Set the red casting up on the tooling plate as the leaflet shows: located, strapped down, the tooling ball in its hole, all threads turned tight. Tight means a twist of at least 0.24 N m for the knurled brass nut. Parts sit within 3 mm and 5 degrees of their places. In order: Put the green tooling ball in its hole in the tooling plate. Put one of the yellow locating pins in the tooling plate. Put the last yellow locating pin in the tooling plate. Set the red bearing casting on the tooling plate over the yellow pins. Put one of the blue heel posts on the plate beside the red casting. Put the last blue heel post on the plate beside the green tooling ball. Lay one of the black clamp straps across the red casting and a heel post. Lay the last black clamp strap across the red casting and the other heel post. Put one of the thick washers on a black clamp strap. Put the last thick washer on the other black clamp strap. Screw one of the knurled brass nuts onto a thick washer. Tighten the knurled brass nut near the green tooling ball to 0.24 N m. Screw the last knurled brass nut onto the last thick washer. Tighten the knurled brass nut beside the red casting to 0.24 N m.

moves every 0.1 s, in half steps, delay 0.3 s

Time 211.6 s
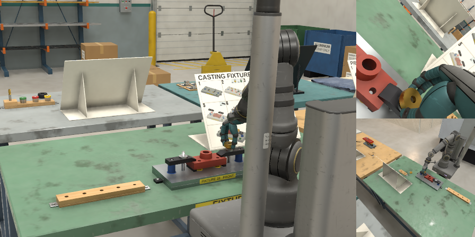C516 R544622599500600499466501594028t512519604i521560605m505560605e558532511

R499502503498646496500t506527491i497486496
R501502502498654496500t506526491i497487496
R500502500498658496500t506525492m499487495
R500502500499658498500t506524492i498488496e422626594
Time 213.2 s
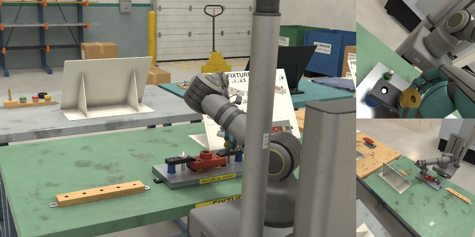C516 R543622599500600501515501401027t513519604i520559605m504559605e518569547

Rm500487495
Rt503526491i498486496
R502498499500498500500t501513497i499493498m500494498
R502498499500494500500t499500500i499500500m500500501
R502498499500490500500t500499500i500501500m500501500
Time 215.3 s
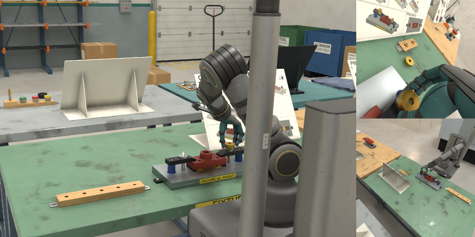C516 R544621599500600500576500565038t513514604i521565605m505564605e527543510

R500504500500408500500e588482508
R503502501500414500500
R503502501500420500500i499499500
R505504502499422498500
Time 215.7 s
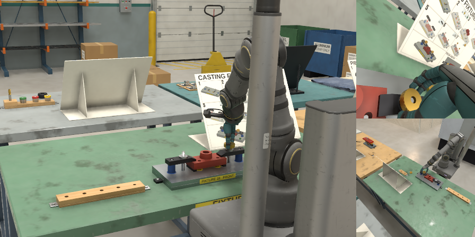C516 R543622599500600500515500599038t513514604i521565605m505564605e548534506

R503502503499420498500
R502500504502406499500
R500498504503388501500
R500498504503370503500
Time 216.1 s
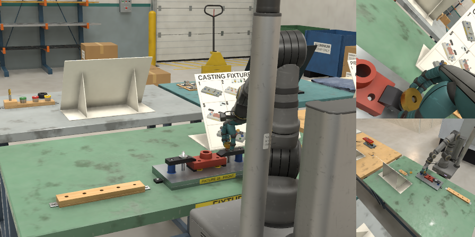C516 R544622598500600499470501595037t513514604i520564605m505564605e561532509

R500498504503358503500
R502498504501350502500
R503498501501344502500
R503500501498342501500
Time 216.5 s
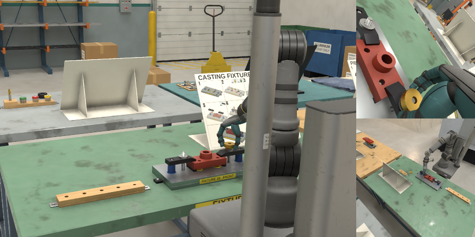C516 R543622599501600500420501560038t513514604i520564605m505564605e564533518

R502500499498342501500
R503502501497342499500
R502500499499344498500
R503500501499344498500
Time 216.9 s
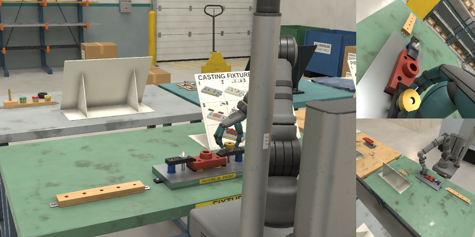C516 R543622599500600501403500477038t513514604i520564605m505564605e563538536

R501500502499344498500
R501500502499358498500
R501500502499378498500e495516519
R502500499499398498500e536514519
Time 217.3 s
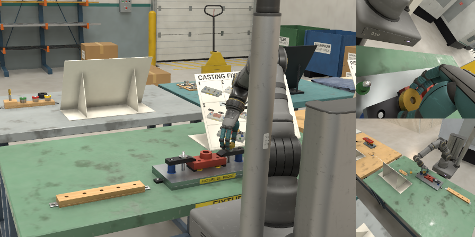C516 R543622599499600501456500410037t513514604i520564605m505564605e561546550

R503498501499412498500e569520525
R502496504502438499500e563520521
Rt499501500
hold
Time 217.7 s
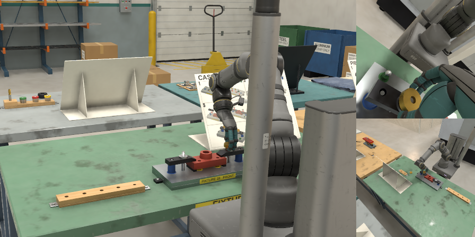C516 R544622598500600499523499403038t513514604i520564605m505564605e559549554

hold
hold
hold
R500500500500504500500t500505500i500495500m500495500
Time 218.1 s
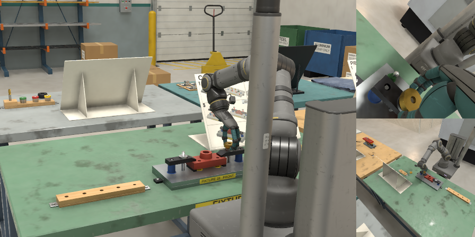C516 R544622599500600500543500410037t513514604i520564605m505564605e567552557

R500500500500506500500
R500500500500512500500t500505500i500495500m500495500
R501500502500524500500t500499500i500501500
R501500502500562500500t501515496i499493498m500493497
R501500502500604500500t504531489i498485496m499486494
R501500502501636502500t504533487i498483495m499485493
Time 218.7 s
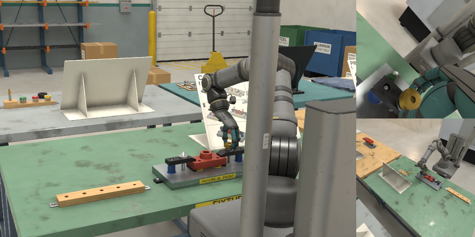C516 R544622599500600500540500408031t512517605i520561605m505560606e567552557

R502498499501652502500m499485494
R502498499499656503500t505535485i498481494m500483493
R500498500498658501500t506538482i498479493m500482492
R500498500498658501500
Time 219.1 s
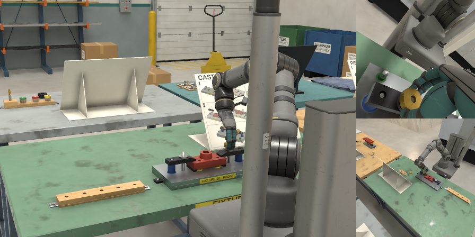C516 R543622599500600501495501400028t512519604i519560605m505559605e570552557

R500498500498658501500t507536483i498481494m499483493
R500498500501658502500t507534486i498483495m499485494
R500498500501658502500t506531488i498485496m500486495
R499498498500658500500t505530489m500488496
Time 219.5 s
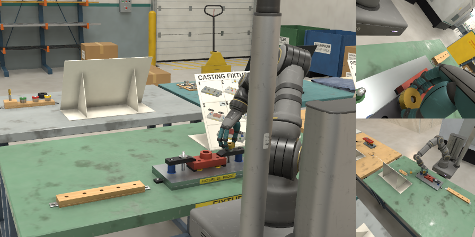C516 R543622599500600500420501440027t511519604i520559605m505559604e576544547

R499498498500660500500t505528490i499486496
R499500498500660500500t505527491i499487497m500489496
R499498498500656500500t505526491m500490496e421490395
R499498498502642499500t505525492i498489497
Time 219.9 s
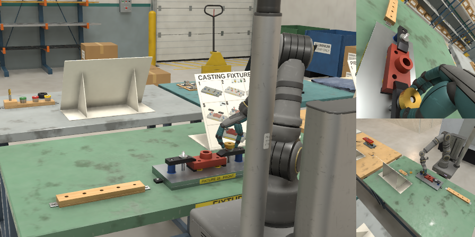C516 R544622599500600500403500524028t512519604i519559605m505558605e570535529

R497496499503628501500t505523493e387516428
R498494501504622500500t505523493
R498498501502626499500t505526491i499486496m500488495e297578447
R498500501499634498500t505527491e276622463
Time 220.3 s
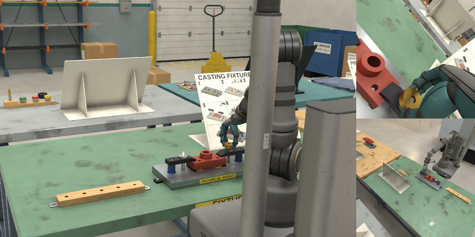C516 R544622599500600498456502590028t511519604i520560605m505559605e558532512

R499500503498644496500t504530489i499483495m500484494
R501500502498652496500
R501500502500658496500
R500502500499660498500t507529490
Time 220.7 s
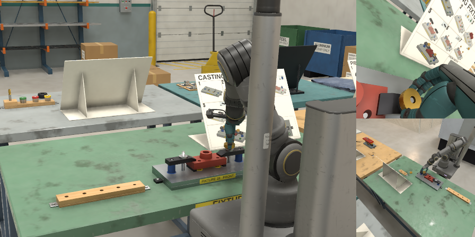C516 R544622599499600500525501597028t511519604i520560605m505560605e530542503

R500502500499660498500t508528491i498485496e461582614
R500500500499658498500t508527491e499534631
R500500500497658497500t507526492m499485495e526504639
R501500502497658499500t506525492i497485496e546490639
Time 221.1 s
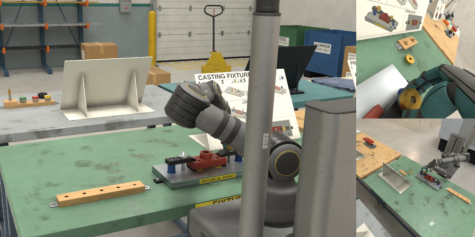C516 R543622599499600500590501544027t509520604i521559605m505560605e504569509

R501500502497658499500i497486496m500486495e562480632
R501500502498658501500t505524493m500487496e570480620
R501500502498658501500e573482601
R501500502498650501500t504526491e575472579
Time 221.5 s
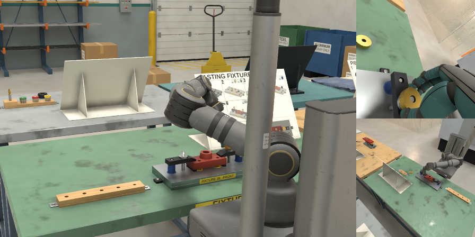C516 R543622599499600501591501458028t511519604i521560605m505559605e506573530

R501498502498608501500
R503498501496560502500
R503498501498524501500t504528490i499484496m500486495
Rt504526492i499486496m500487495
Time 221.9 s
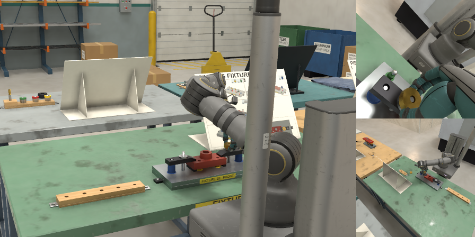C516 R543622599500600501526501403028t512519604i520559605m505558605e517569547

Rt504521494i499488497m500489496
Rt504523493i498487497
R503500501500498500500t502512498i499494499m500494498
R503500501500494500500t500501500i500499500m500499500
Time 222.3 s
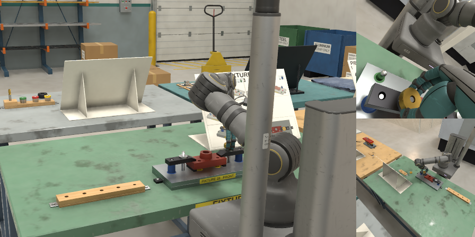C516 R543622599500600500500500400028t512519604i521559605m506559605e521567550

R503500501500490500500t500499500i500501500m500501500
R503500501500484500500t500499500i500502500m500501500
R503500501500458500500t500499500i500502500m500502500e491492484
R502500499500416500500t500498500i500502500m500502500
R500500500500378500500t501496499i500504499m500504499
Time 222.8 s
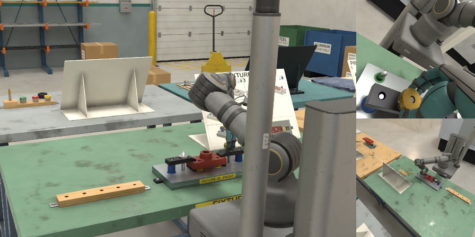C516 R543622599500600500502500400031t512517605i521561606m506560606e521567550

R498498501500354500500t501498499i500502499m500504499e464468415
R500498500499346498500t501499500i499501500m500502500
R500498500499342498500e485442383
R500498500499342498500t500501500m500499500
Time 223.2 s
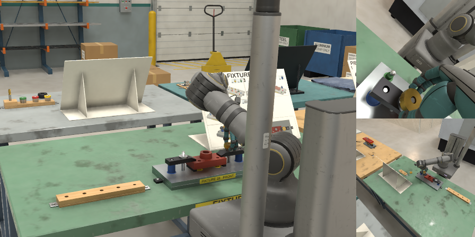C516 R544623599500600501538501408036t512515605i521563606m506563606e518566546

R500498500499342498500t500501500
R500498500501342497500e557416384
R500500500501342497500
R500500500500342500500
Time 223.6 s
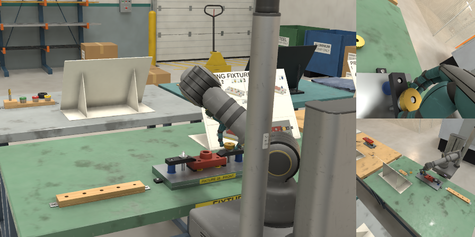C516 R544622599499600500595501469038t513514604i520565605m506565605e515558528

R500502500500342500500
R499504498500354500500
R498508496500374500500e626452486
R498510496500392500500e607470500
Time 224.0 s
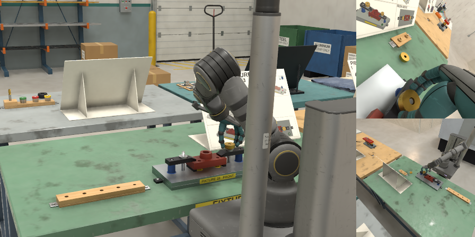C516 R544621599500600500584500554038t513514604i520565606m506564605e526544511

R500506500500404500500e593480510
R503504501500414500500
R505504502501420497500
R505504502501424497500
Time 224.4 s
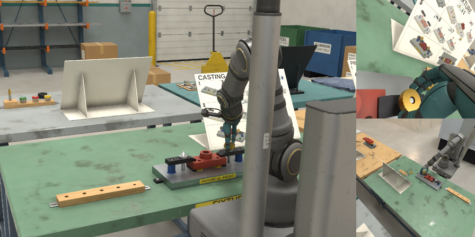C516 R543622599499600500523500597038t513514604i520565606m506564605e548534506

R503502503499424498500
R502500504500410500500
R500498504501392502500
R500496504503372503500
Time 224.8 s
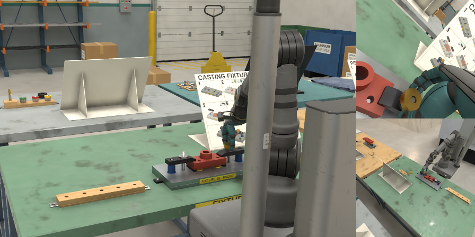C516 R544622598500600499476501597038t513514604i520565606m506564605e560532509

R500496504503358503500
R499498503503350501500
R501500502501346502500e511536619
R503500501498344501500
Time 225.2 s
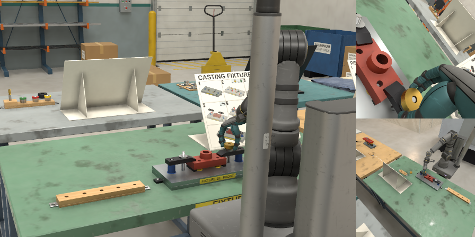C516 R543622599501600499428501570038t513514604i520565606m506564605e564532518

R504500500498342501500
R503500501498342501500
R503502501500344500500
R503502501499344498500
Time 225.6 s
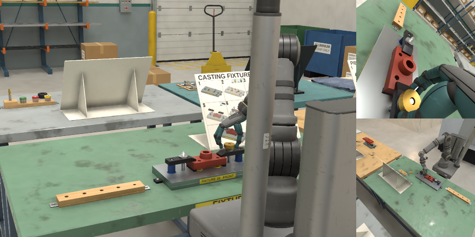C516 R543622599500600501400500492038t513514604i520565606m506564605e565537536

R503500501499344498500
R501498502499356498500
R501498502499378498500
R500500500499398498500e511512515
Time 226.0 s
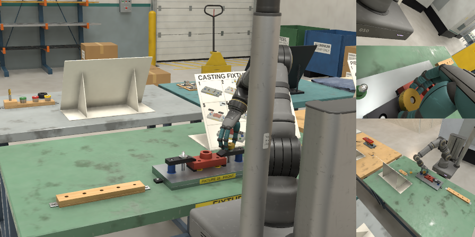C516 R543622599499600501443500418038t513514604i520565606m506564605e563546550

R500500500501410497500e548518521
R502498504502434499500e558518519
hold
hold
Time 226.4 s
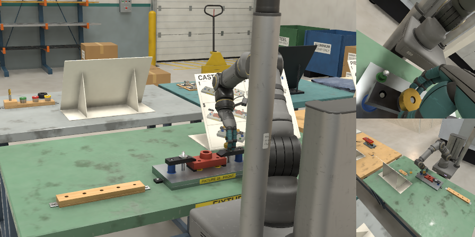C516 R543622599499600499514499401038t513514604i520565606m506564605e559549555

hold
hold
hold
R500500500500504500500t500504500i500495500m500496500
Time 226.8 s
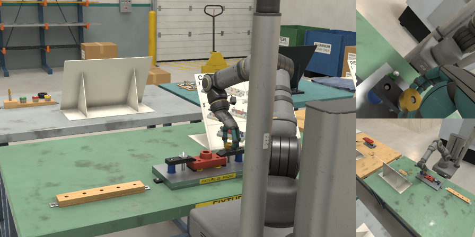C516 R544622599500600500541500409038t513514604i520565606m506564605e566552557

R500500500500508500500t500505500m500495500
R500500500500512500500i500494500m500495500
R500498500500524500500t500499500i500499500m500498500
R500500500500562500500t501515497i499492498m499493498
R500500500500604500500t503531490i498485496m499486495
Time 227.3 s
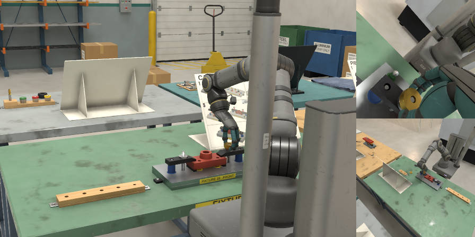C516 R544622599500600500539500408032t513516605i520561606m506561605e566552557

R501500502500636500500t504536485i498482494m499484493
R500498500500650500500t503529490i498486496m500487495
R500498500500654500500t504530489i498484495m500485494
R500498500501656502500t504533487i498482495m500484494
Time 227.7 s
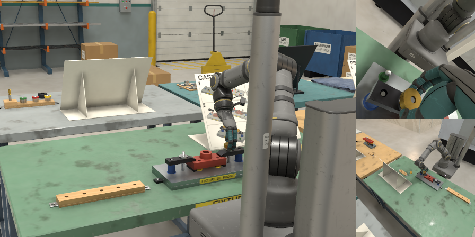C516 R544622599500600500503500400028t512518604i520559605m505560605e568552557

R500498500499656503500t505536485i498481494m499483493
R500498500499658503500t505536484m499482493
R500498500499656503500t505534486i497484495m499484494
R500498500500656500500t505530489i497486496m499486495
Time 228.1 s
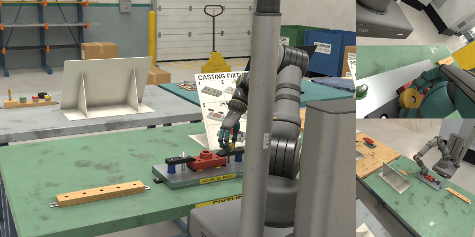C516 R544622599501600501426501433028t512518604i521558605m506559605e574546550

R500500500500656500500t505527490i497487496m499487495
R500500500500656500500t504525492i498488497m500489496
R500500500500654500500t504523493i498489497m500490497
R500500500500650500500t504522494i498490497m500491497
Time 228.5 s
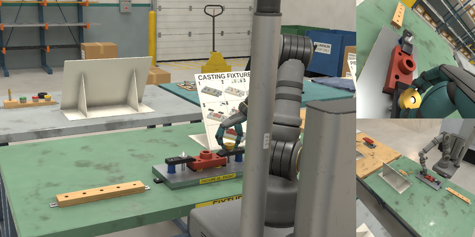C516 R543622599500600500401500516028t512518604i521558605m505559605e572537533

R500498500502638499500t504521494e420500414
R500496500502626499500t504522493
R498496501502618499500t504525492i498487497m500488496e339540438
R498498501502622499500t504530489i498484495m500485494e297576447
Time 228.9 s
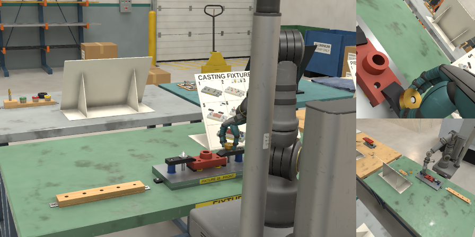C516 R544623599500600499448501586028t512518604i520559605m505560605e561532515

R498500501499630498500t504534486i498482494m499483493e279614461
R500502500498642496500t505533487m499483493e287652484
R500502500498650496500t505532488i498483495
R500500500498656496500t506530489i497484495m500484494
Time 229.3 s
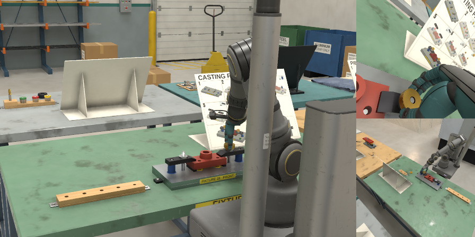C516 R543622599498600500515500599028t512519604i520559606m506560606e540537504

R500500500498658496500t506527490i497486495m500486494
R500502500497658497500t506525492i497487496m500487495e453592614
R500502500497656497500t505523493i498488497m500488496e488554631
R500500500497656499500e517520638
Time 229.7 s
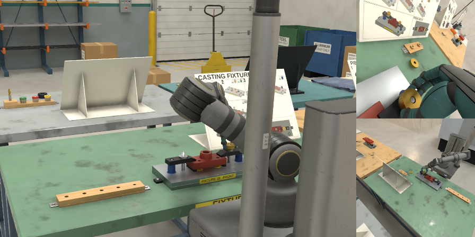C516 R543622599498600501583501555028t511519604i521559605m505560605e509561505

R500500500497656499500e543494638
R500500500497656499500i498487496e562478632
R500500500496656500500t504525492i497486496m500487495e575470620
R500498500496656502500t505527491i497485496
